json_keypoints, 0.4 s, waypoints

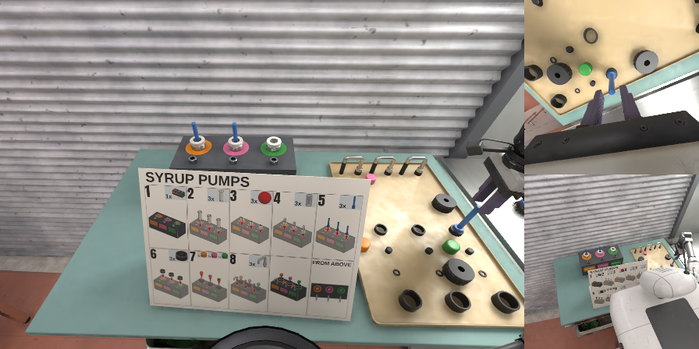R 627 -507 124, 0 0 -100, 97 -25 0, 28. Base. Camera 252 2 566, 72 1 -69, 2 -100 0
{"arm": {"points": [627.3, -506.7, 244.4, 603.9, -501.1, 124.4, 650.9, -513.1, 124.5]}, "base": [0.0, 0.0, 0.000]}

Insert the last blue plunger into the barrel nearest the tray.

{"arm": {"points": [627.5, -507.1, 221.2, 617.6, -504.9, 101.2, 637.5, -510.0, 101.2]}, "base": [0.0, -0.1, 0.000]}
